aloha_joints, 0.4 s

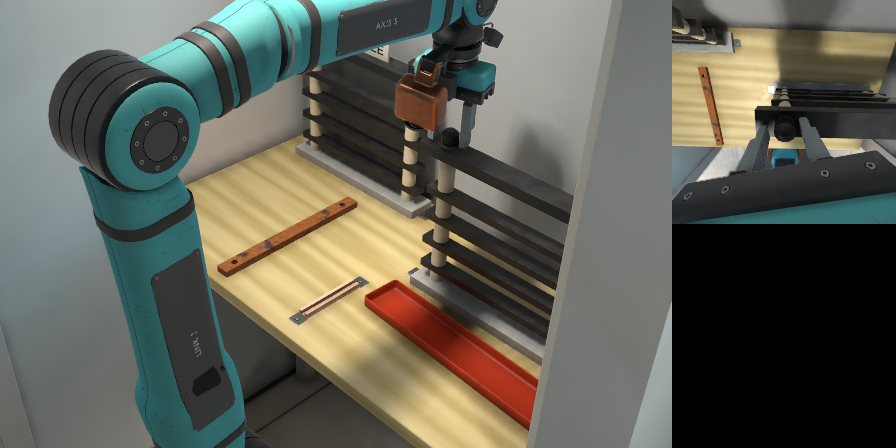R joints -2 -11 107 0 84 168, 543 13 299, 0 0 -100, 24 -97 0, 42. Camera -393 -704 945, 57 59 -57, 72 -69 0
[-0.027, -0.193, 1.862, -0.001, 1.471, 2.927, 0.38]

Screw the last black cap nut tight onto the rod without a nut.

[0.009, -0.274, 1.868, -0.001, 1.544, 2.890, 0.38]
